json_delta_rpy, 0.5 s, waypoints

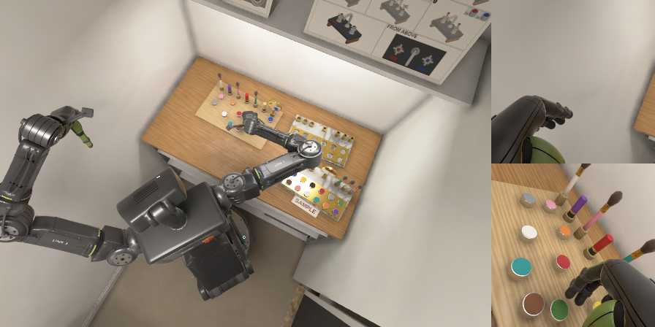R 378 -454 55, 0 -1 -100, 92 -39 0, 41, tips 15 19 124, 24 75 125, 6 75 125, -10 40 66, -21 39 60. L 401 128 535, 0 0 -100, -100 0 0, 96, tips 15 12 123, 21 -106 124, 4 -106 125, -13 -107 122, -28 -104 102. Base. Camera -180 -152 1304, 28 -15 -95, -48 -88 0

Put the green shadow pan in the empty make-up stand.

{"right": {"position": {"x": 8.2, "y": 4.2, "z": -4.3}, "rotation": {"roll": -0.3, "pitch": 0.1, "yaw": -0.9}, "thumb": {"thumb_x": 0.0, "thumb_y": 0.7, "thumb_z": 0.1}, "ring": {"ring_x": -0.1, "ring_y": 0.2, "ring_z": -0.8}, "little": {"little_x": 0.3, "little_y": 0.0, "little_z": -0.1}}, "left": {"position": {"x": -0.8, "y": 0.0, "z": 0.2}, "rotation": {"roll": -0.1, "pitch": 0.0, "yaw": 0.0}}, "base": {"forward": 0.1, "left": 0.0, "turn_left": 0.0}}
